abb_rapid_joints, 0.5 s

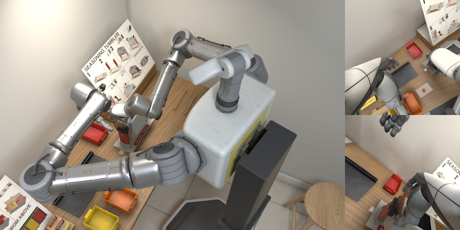R joints 70 28 -100 114 23 -79 105, 547 40 195, 3 -5 -100, 98 21 2, 49, tips 11 6 134, 17 95 135, 7 47 81, -11 43 71. L joints 62 59 -61 129 77 -94 93, 509 176 337, -51 -11 -85, -83 -21 53, 104, tips 6 35 118, 25 -136 118, 6 -136 118, -11 -137 114. Torso joints 887. Base. Camera -232 614 1499, 38 -47 -80, -78 -63 0
T_ROB_R: MoveAbsJ [70.3,28.3,-100.2,113.9,23.0,-78.6,104.5], vmax, fine, tool0;
T_ROB_R: g_MoveTo 48.9;
T_ROB_R: Set_thumb [11.4,6.3,133.6];
T_ROB_R: Set_index [16.6,95.5,135.1];
T_ROB_R: Set_middle [6.9,47.3,80.5];
T_ROB_R: Set_ring [-10.6,43.2,71.3];
T_ROB_L: MoveAbsJ [62.0,59.1,-61.1,128.7,76.7,-94.0,93.4], vmax, fine, tool0;
T_ROB_L: g_MoveTo 103.7;
T_ROB_L: Set_thumb [6.1,34.9,117.6];
T_ROB_L: Set_index [24.7,-136.2,117.9];
T_ROB_L: Set_middle [6.1,-136.4,118.0];
T_ROB_L: Set_ring [-11.1,-137.1,114.0];
Set_torso [886.8];
Set_base [0.0,0.0,0.0];

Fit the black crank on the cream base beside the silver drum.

T_ROB_R: MoveAbsJ [73.1,41.5,-100.3,122.0,23.9,-71.4,99.4], vmax, fine, tool0;
T_ROB_R: g_MoveTo 29.3;
T_ROB_R: Set_thumb [13.9,20.7,133.6];
T_ROB_R: Set_index [16.4,80.2,135.2];
T_ROB_R: Set_middle [6.9,47.2,80.7];
T_ROB_R: Set_ring [-10.6,43.1,71.7];
T_ROB_L: MoveAbsJ [62.0,59.1,-61.1,128.7,76.6,-94.0,93.4], vmax, fine, tool0;
T_ROB_L: Set_thumb [6.2,35.4,117.3];
T_ROB_L: Set_index [24.8,-135.9,117.1];
T_ROB_L: Set_middle [6.0,-136.3,118.0];
